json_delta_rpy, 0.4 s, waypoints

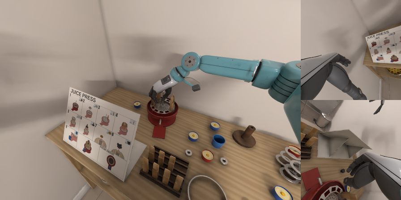R 555 -231 1081, 30 -4 -95, 16 99 1, 17, tips 15 31 124, 21 63 126, 4 63 125. L 430 387 1268, 0 0 -100, -100 0 0, 96, tips 15 12 123, 21 -106 124, 4 -106 125. Base. Head -20 37. Camera 132 -30 1430, 75 -27 -60, -34 -94 0

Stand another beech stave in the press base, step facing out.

{"right": {"position": {"x": -115.0, "y": 56.0, "z": -11.3}, "rotation": {"roll": -0.5, "pitch": -3.0, "yaw": 25.2}, "index": {"index_x": -0.1, "index_y": -0.1, "index_z": 0.0}, "middle": {"middle_x": 0.0, "middle_y": 0.1, "middle_z": 0.0}}, "left": {"position": {"x": 0.0, "y": 0.0, "z": 0.2}}, "head": {"pan": 0.1, "tilt": 0.0}}
